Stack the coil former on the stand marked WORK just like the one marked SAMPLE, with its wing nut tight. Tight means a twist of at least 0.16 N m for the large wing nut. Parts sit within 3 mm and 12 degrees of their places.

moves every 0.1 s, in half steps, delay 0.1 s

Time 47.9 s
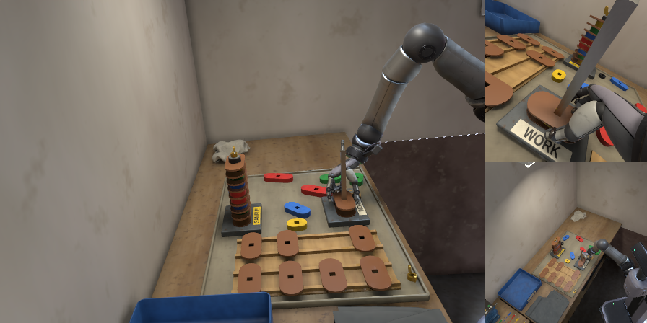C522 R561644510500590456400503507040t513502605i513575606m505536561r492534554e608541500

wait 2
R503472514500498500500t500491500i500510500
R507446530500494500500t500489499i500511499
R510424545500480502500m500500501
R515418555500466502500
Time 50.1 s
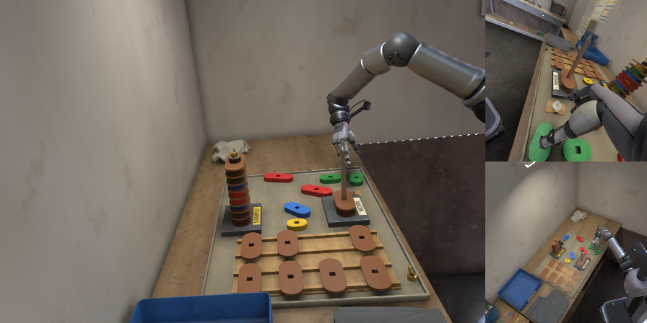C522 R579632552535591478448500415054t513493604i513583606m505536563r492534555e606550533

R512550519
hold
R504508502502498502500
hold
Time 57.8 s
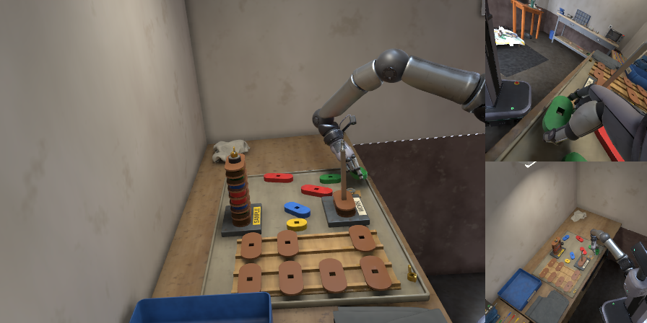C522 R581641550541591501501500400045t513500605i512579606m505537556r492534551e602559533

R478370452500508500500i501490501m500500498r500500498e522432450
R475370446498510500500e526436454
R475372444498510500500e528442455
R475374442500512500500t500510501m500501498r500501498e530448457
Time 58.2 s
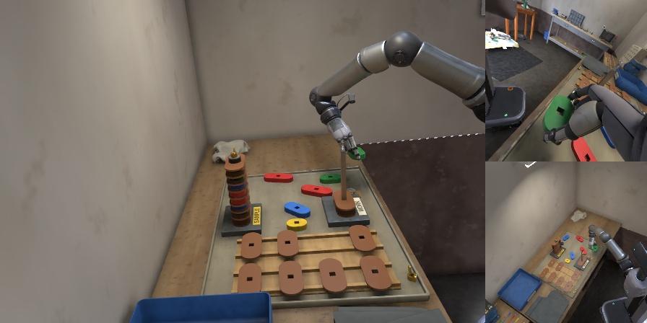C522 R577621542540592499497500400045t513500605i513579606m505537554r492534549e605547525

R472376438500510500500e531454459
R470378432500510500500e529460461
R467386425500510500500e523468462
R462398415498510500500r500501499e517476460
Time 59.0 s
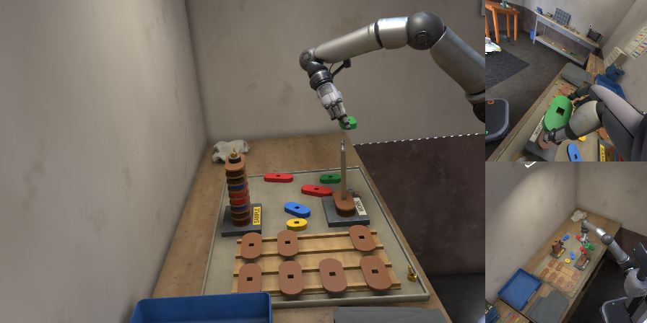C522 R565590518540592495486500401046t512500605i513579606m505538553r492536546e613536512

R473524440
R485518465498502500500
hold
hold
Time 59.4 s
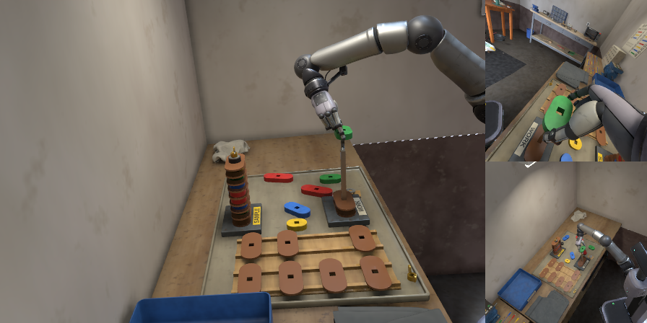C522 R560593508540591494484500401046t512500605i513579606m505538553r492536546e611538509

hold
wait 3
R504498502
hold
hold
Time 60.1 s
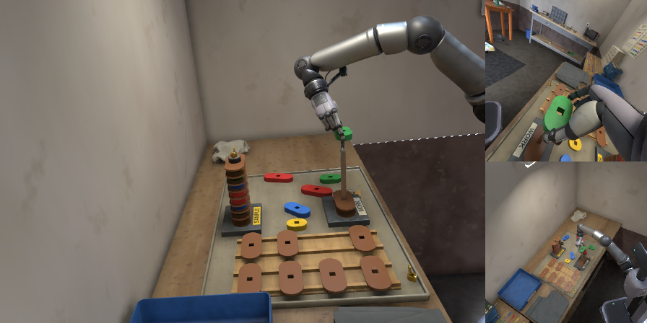C522 R560594508540591493484500401046t512500605i513579606m505538553r492536546e611538509

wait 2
R502506500500500502500
R502514500500502504500
R502524500
R502530498
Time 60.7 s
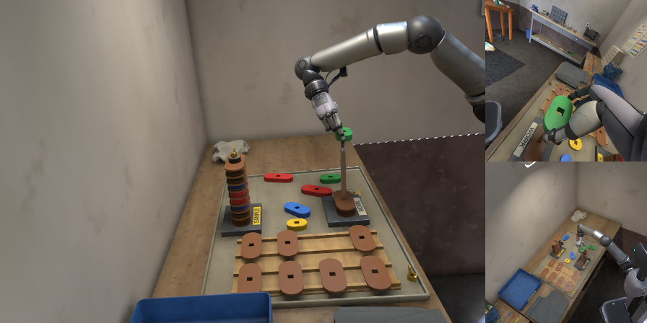C522 R560594509539592493484500401046t512500605i513579606m505538553r492536546e611538509

R502534498500500502500
R502538498
R502538500
R502542500
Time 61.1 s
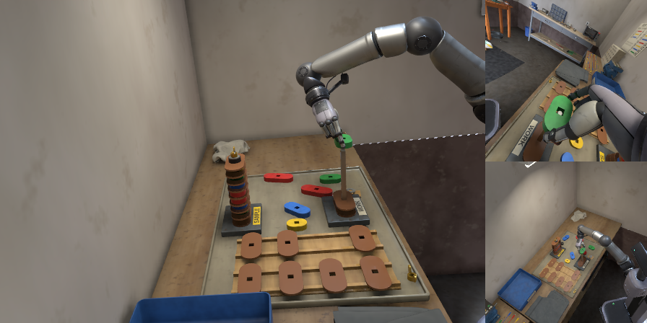C522 R560600508538592493483499401046t512500605i513579606m505538553r492536546e610538509

R502554500e483518493
R502570498e477526494
R502592498e472536496
R502608498e466546503
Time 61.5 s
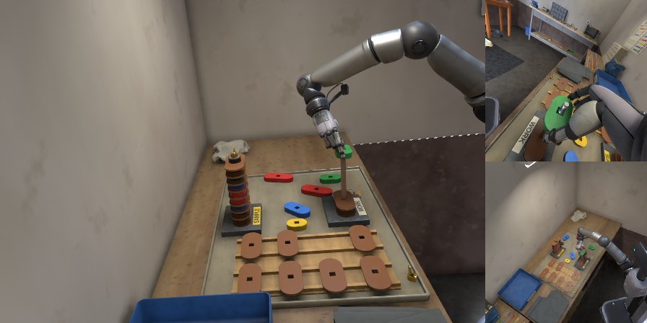C522 R560608509538592493483500401046t512500605i513579606m505538553r492536546e608541508

R502620500e464554507
R502622500t502511501e463558509
R504610500e467556509
R504594500
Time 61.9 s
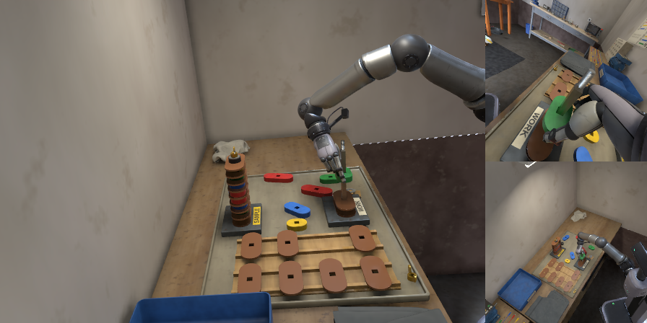C522 R560626508538592493483500401046t512500605i513579606m505538553r492536546e602549509

R504570500
R502548500
R502526500
hold
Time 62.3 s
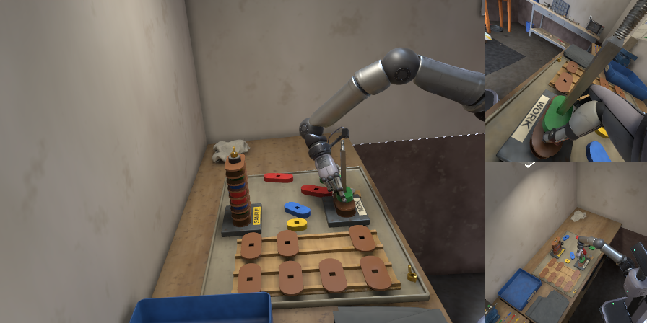C522 R560639509538592493483500401046t513500605i513579606m505538553r492536546e599556510

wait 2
Rt500508501i500492501
R504498498t500503500i500497500
R504496498t500499500i500501500
R500492498t500498500i500502500
R488472497500502500500t500497500i500503500
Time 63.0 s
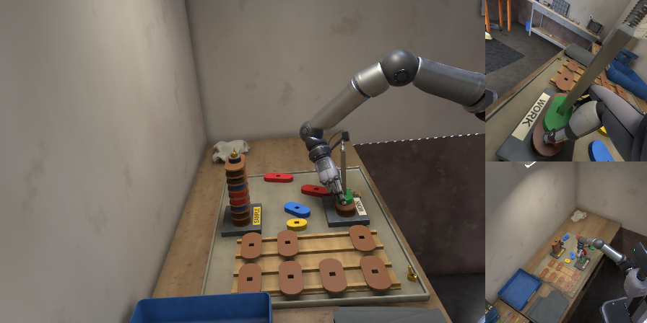C522 R560640509538592493483500401048t513499605i512580606m505538553r492536546e598556511

R473446494500506500500i500503500
R454422480500518500500t500498500i500503500m500499503r500499503
R441408463498532498500t500498500i500502500m500500505r500498505e511478489
R435410444496544498500t500498500i500501500m500500505r500499506e512476481
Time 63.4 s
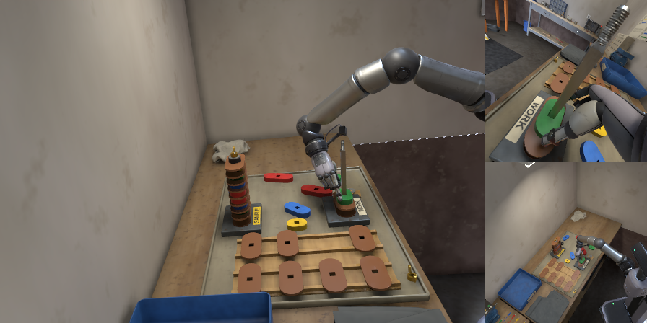C522 R557634508538592492480500402053t513495605i512584605m505537553r492535547e599555511

R436422429496548496500t500498500i500502500m500500505r500499505e512478473
R439436421496552496500m500500504r500500504e513478469
R444450415494552497500m500499504e513480465
R448462412494552497500t500499500
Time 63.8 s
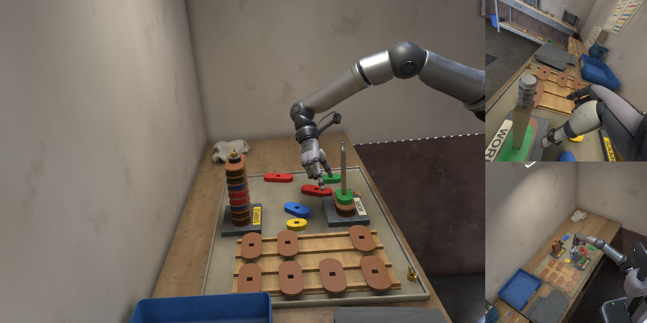C522 R546622498536591482457499410055t513493604i512585605m505537560r492534554e601551507

R452470412494552499500
R456476412496552496500
R458482411496552498500
R460486411496552496500
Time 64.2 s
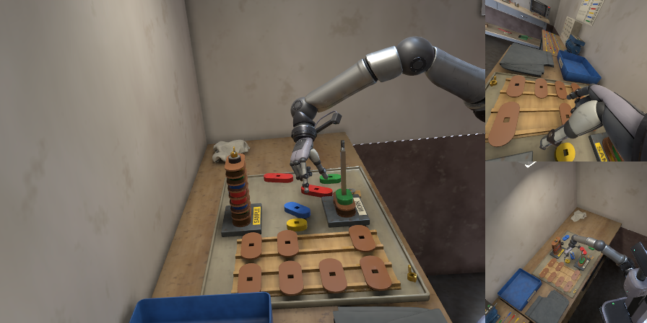C522 R538616484531590469433498425056t513492604i512586605m505536562r492534555e603548501

R462492409496552498500e517496440
R460500409494552497500e516504436
R460508409494552499500
R460518409496552496500
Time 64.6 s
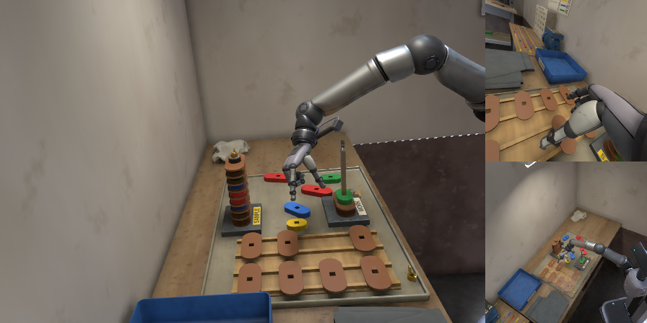C522 R531615469523589460415498447056t513492604i512586605m505536562r492534555e606547492

R460530409496552498500
R460544411496552498500
R460562413496554498500
R463582421496552496500
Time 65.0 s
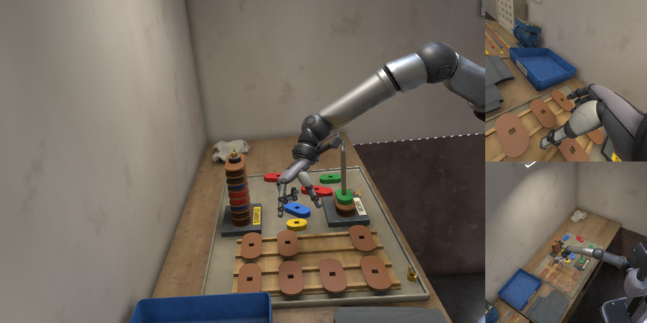C522 R523619455512587453404498473056t513492604i512586605m505536562r492534555e607551482

R467598427494550497500e493584440
R475596444496538498500
R482586459496526500500
R490556477
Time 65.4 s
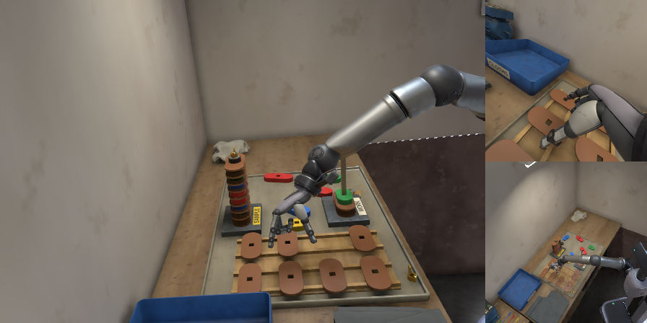C522 R517633443500586449400500500056t513492604i512586605m505536562r492534555e606562473

hold
hold
hold
hold
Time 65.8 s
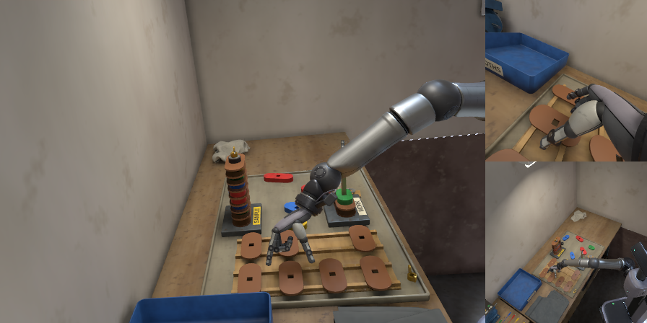C522 R515640440497586448400500505056t513492604i512586605m505536562r492534555e605568471

R502518500t500505501i500494501
R502540500t500512501i500493501
R502554500t500511500i500494500
R502556500t500502499i500496500
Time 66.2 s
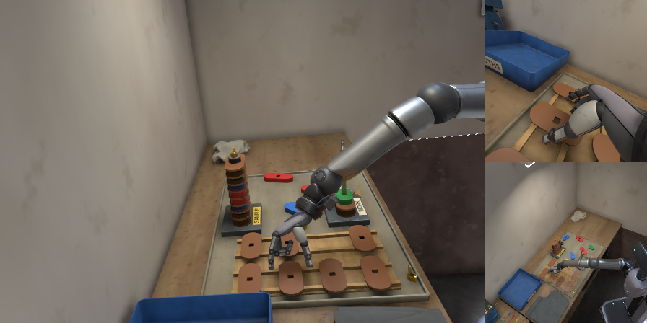C522 R515644440497586448400500505045t513501605i512580606m505536562r492534555e605570471

R502538500t500501499i500496500
Rt500501500
R502506500t500507500i500493500m500500499r500500499
Rt500502500i500499500m500501500r500500501
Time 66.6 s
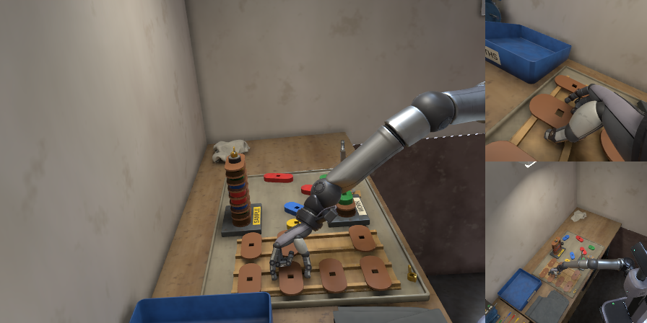C522 R515650440497586448400500505040t513504605i512575606m505536562r492534555e603574472

Rt500506500i500495500m500500499r500500499
Rt500498500i500502500m500500501r500500501
Rt500502500i500497500
Rt500503500i500496500
Ri500496500
Rt500499500i500501500
Rt500504500i500496500m500500499r500500499
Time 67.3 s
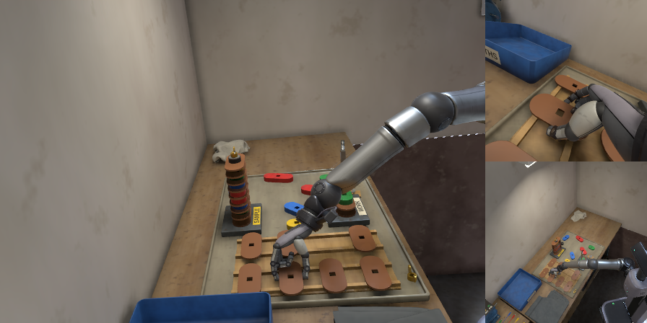C522 R515651440497586448400500505033t513508605i512571606m505536563r492534556e603575472

Rt500507500i501493500m500500497r500500497
R504492502
R509468507t500507499i501493499m500500497
R514438517m500500497r500500498
R525408534r500500498e528414498
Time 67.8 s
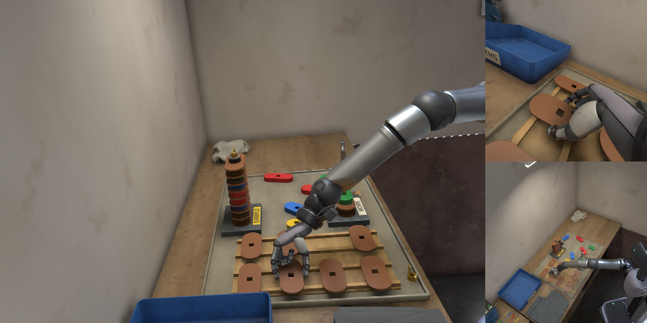C522 R516649441497586448400500505031t513509605i513569605m505537559r492534553e603574472

R537388553t501507500m500500497r500500498
R548380568
R555380577m500500498r500500498
R560384587
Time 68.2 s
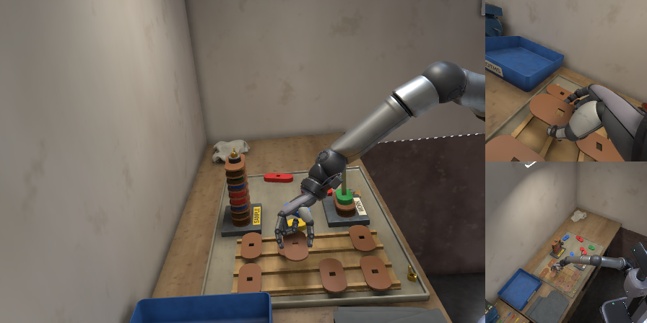C522 R521632448497586448400499506031t513509605i513569605m505537556r492534551e608559473

R564388591
R566392593e565406532
R567396595m500501499r500501499
R569400598502500498500
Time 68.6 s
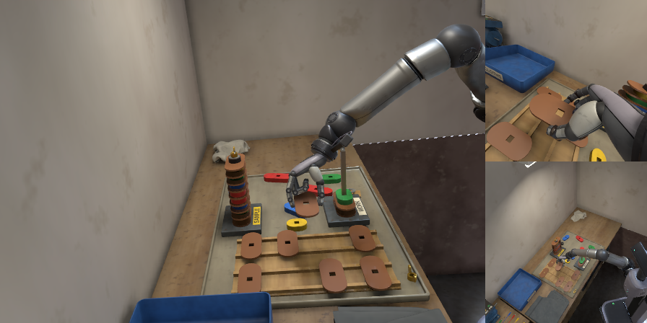C522 R530615462496586448400499505031t513509605i513569605m505537555r492534549e617541478

R569402600
R571408604
R574414608e568444540
R578428612e563452537
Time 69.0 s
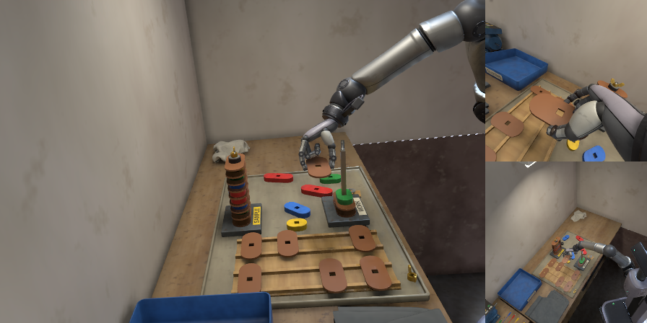C522 R540600478497586449400500506032t513509605i513569605m505538554r492535548e628529484

R580442615e552468518
R583466619e533482505
R581490617e512494499
R569512600e494504501
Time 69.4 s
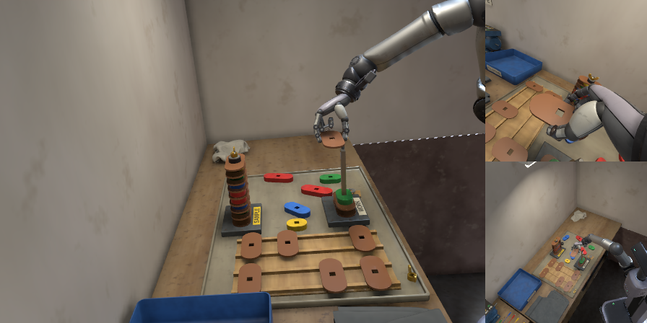C522 R553591496497586449400500506032t513509605i513569605m505538554r492535548e636523489

R553526578e485504509
R534526547e487504511
Re493500509
hold
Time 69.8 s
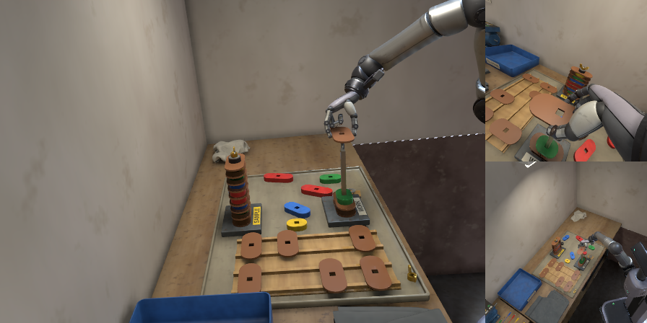C522 R561595508497586448400500505032t513509605i513569605m505538554r492535548e635523489

hold
hold
hold
R500500502496496498500
R500500502494494499500
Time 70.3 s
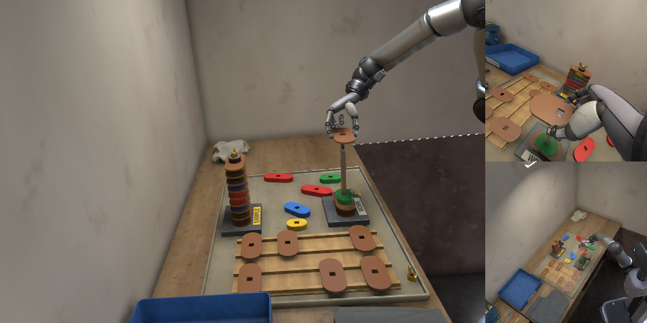C522 R561595509497586449400500505032t513509605i513569605m505538554r492535548e635523490

R500506502494494499500
R502514502496496498500
R502526500
R502534498
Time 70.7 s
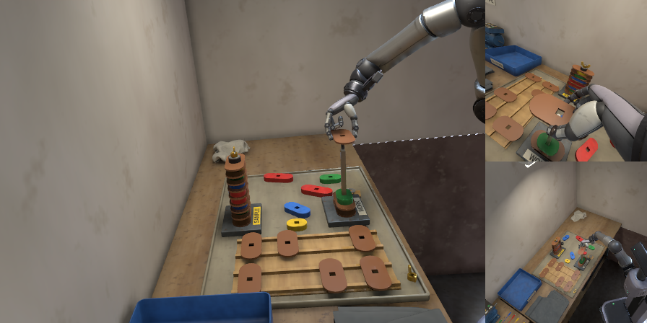C522 R561597509500584446400501502032t513509605i513569605m505538554r492535548e633523493

R502540498
R502542498e477510508
R502544500e475512508
R502548500e471514511
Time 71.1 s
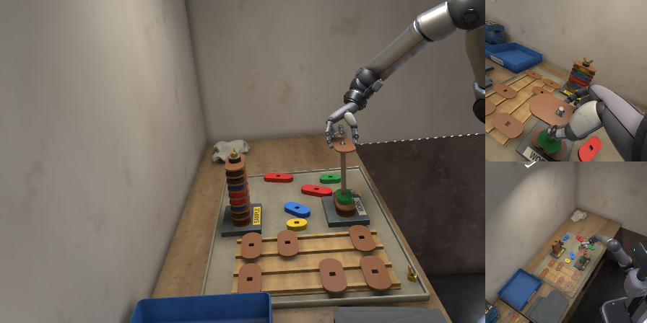C522 R561603509500584446400502502032t513509605i513569605m505538554r492535548e631524495

R502568498e460520520
R502592500e444530529
R502614500e431542536
R500624500e423552539
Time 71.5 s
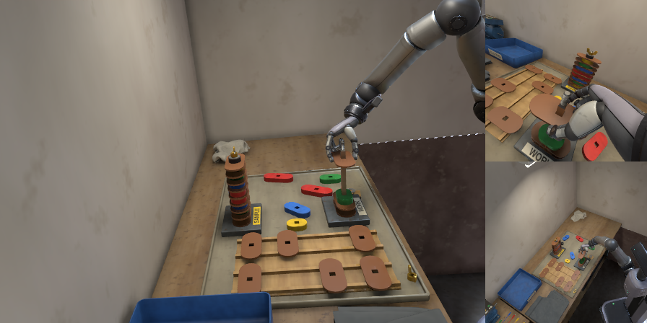C522 R561614509500584446400502502032t513509605i513570605m505538554r492535548e625527497

R502620500e425558537
R502606500e435558532
R502580500
R502554500
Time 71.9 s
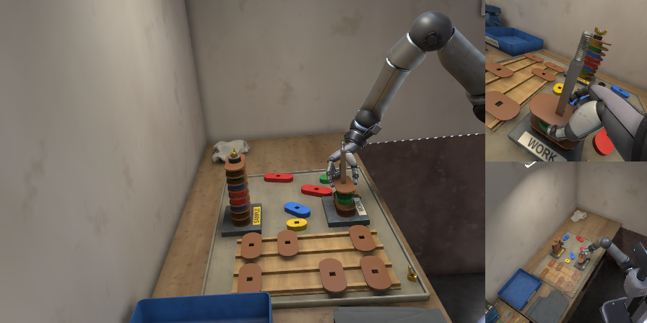C522 R561633509500584446400502502032t513509605i513569605m505538554r492535548e613535503

R502528500
hold
hold
hold
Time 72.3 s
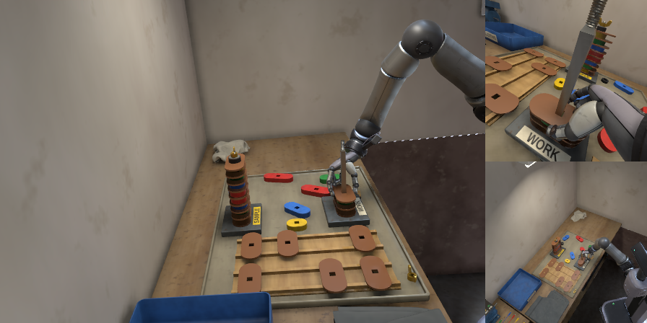C522 R561638509500584446400502502032t513509605i513569605m505538554r492535548e609540505

hold
R502498498t501504500i500497500
Rt499500500i499500500
R502496498t500498500i500502500
R500492502t500497500i500503500
R498476518500498500500t500496500i500503500
R489458535500494502500t500497500i500503500m500500501r500500501
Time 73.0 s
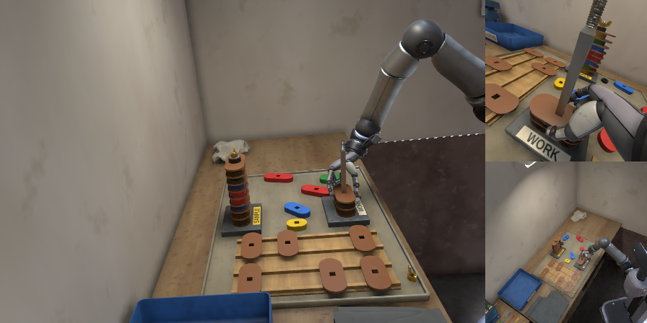C522 R561638510500584446400502502036t513506605i513572605m505538554r492535548e609540505

R470444545502482504500m500499504r500499504
R450438545506468503500m500499506r500499505
R433446532510458503500t499500500m500499506r500499505
R421458517510452503500m500500504e471534513
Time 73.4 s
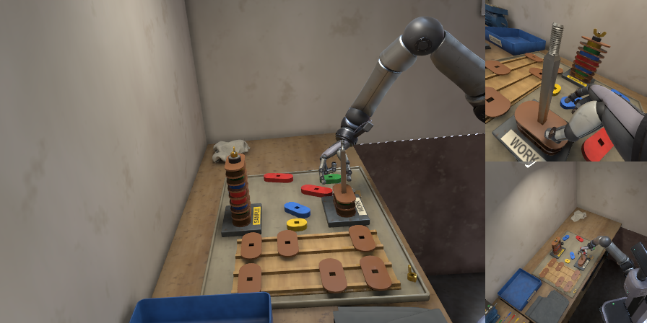C522 R556630516504585447400500492039t513504605i513574605m505536559r492534553e610538507

R418474501510450505500r500500502e461548511
R415488493510450505500
R417506491510450505500
R421524491510450505500
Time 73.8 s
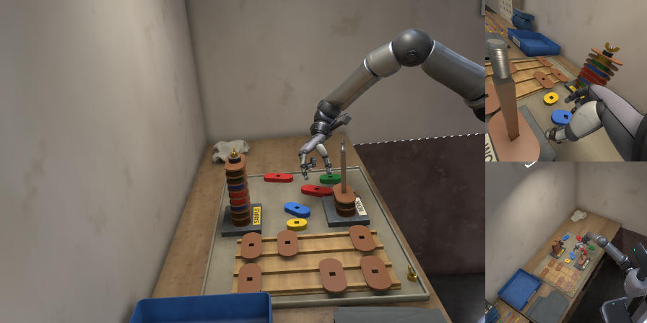C522 R543626517516588455406499465039t512504605i513574605m505537562r492534555e605545509

R427548494510450505500
R436566498510452505500
R448572501508464505500
R462568503505476506500m500500501
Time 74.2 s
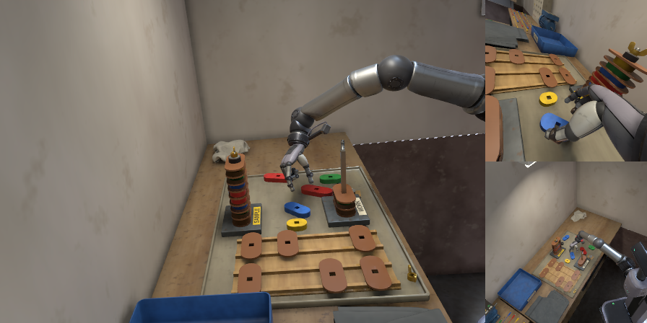C522 R532634517526590466419501441039t512504605i513574605m505537562r492534555e597560514

R478546502502488504500
hold
R498508500
hold
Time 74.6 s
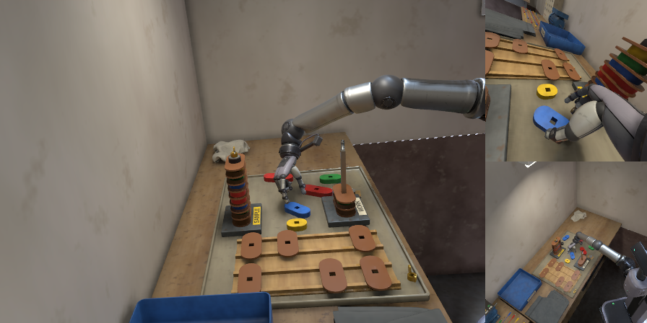C522 R528642517527591469424500435039t512504605i513574605m505537563r492534555e594573519

hold
hold
R502518500t500503500i500495500
R504538500
R502554500t500503500
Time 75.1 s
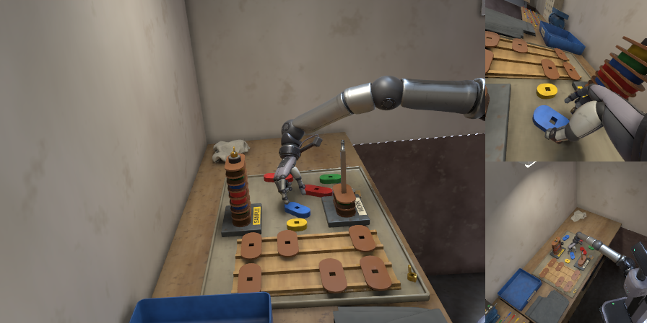C522 R528642517526591469424500435038t512505605i513573605m505537563r492534555e594574519

R502556500t500503500
R502540500t500502500i500496500m500500499
Rt501506500i501491500m500500498r500500498
Rt501500500i500499500m499500500r500500501
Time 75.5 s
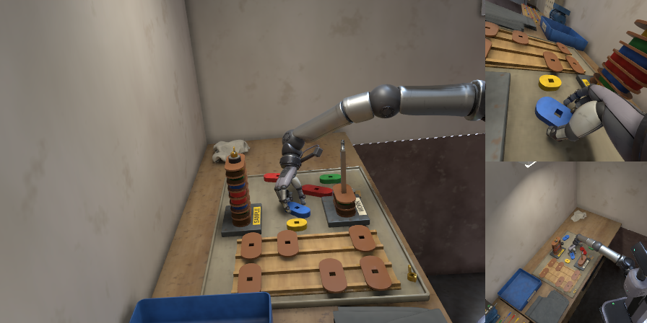C522 R528651518527591469424500435032t512508605i513569605m505537563r492534555e593580520

Rt500500499i500503500m500500501r500500501
Rt500499500i500505500m500500501
Ri500503500
Rt500505500i500495500
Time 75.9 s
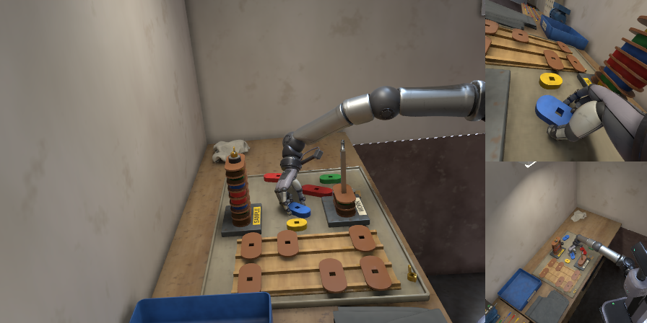C522 R528652518526591469424500435030t513510604i513569605m505537562r492534556e593581520

Ri500495500
Rt500505500i500495500
Rt500501500i500499500
Rt500504500i500495500m500500499r500500499
Rt500509499i500491499m500500497r500500497
R504494498t501512498i501489498
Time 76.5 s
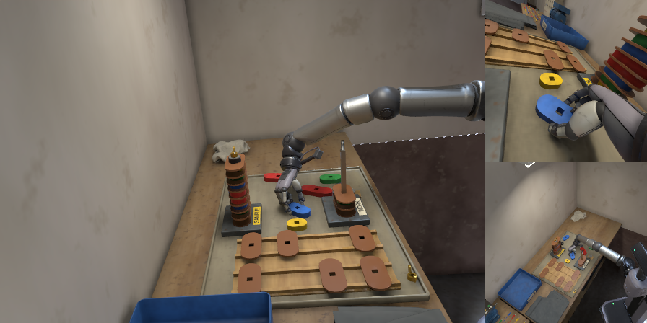C522 R528652518526591469424500435025t513513605i513564605m505537562r492534555e593581520

R506470497m500500497e501478488
R510440497500504500500t501513498i502488498m500500497r500500498
R516406495500512500500i501488498r500500498
R522380494500524500500m500500497r500500498
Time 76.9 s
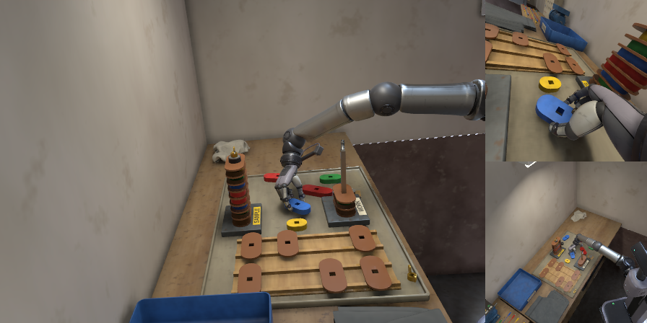C522 R528647517526591469423500436023t513514604i513564605m505537558r492534552e593578519

R526362494500534500500r500500498e538364456
R530356497500542500500e550364449
R534356497500546500500m500500498r500500498e561372444
R538358497500548500500e571382440
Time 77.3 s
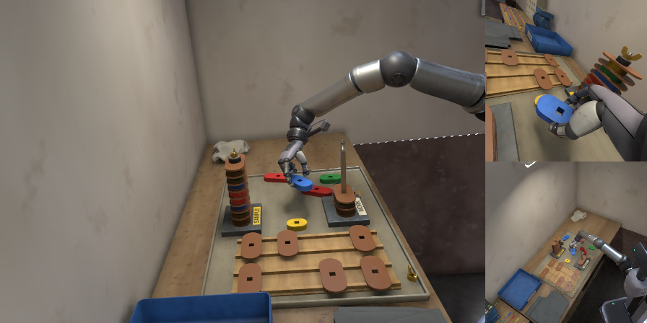C522 R532627516520591465413500450023t513514604i512564605m505537555r492534550e598557513

R544362494500550500500e579392435
R549364492500550500500t500512498m500501499r500501499e586404430
R561370487500550500500e596412423
R577382483500548500500e605424416
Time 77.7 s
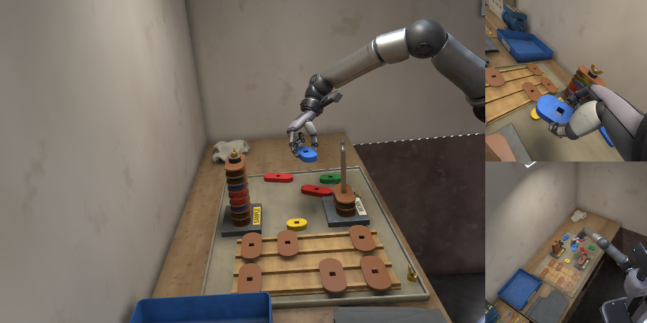C522 R538605515510591461403500476024t513514604i512564605m505537554r492534548e610539502

R598410477500544500500e613436412
R612444474500538500500m500500499r500501499e613452414
R608482474500528500500e596468429
R588506478500518500500e570482452
